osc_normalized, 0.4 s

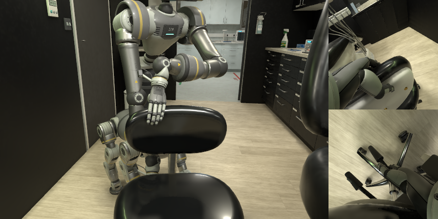R 471 -291 365, 66 -72 -20, 0 27 -96, 29, tips 56 75 72, 25 117 85, 5 117 97, -17 108 94, -36 91 82. L 484 -277 776, -20 -15 -97, -84 53 9, 61, tips 18 -18 104, 17 -91 103, 3 -93 104, -11 -94 101, -24 -90 84. Camera 1166 -722 1062, -76 57 -30, 60 80 0

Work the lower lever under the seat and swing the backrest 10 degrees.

[-0.062, 0.079, -0.001, -0.054, -0.040, 0.038, 0.65, 0.000, 0.000, 0.000, -0.011, -0.148, 0.085, -0.005, -0.102, 0.065, 0.009, -0.106, 0.068, 0.014, -0.075, 0.048, 0.049, -0.015, -0.007, 0.000, 0.000, 0.000, -0.16, 0.000, 0.000, 0.000, -0.001, -0.007, 0.006, -0.007, -0.014, -0.004, -0.004, -0.008, 0.000, 0.000, 0.000, 0.000]
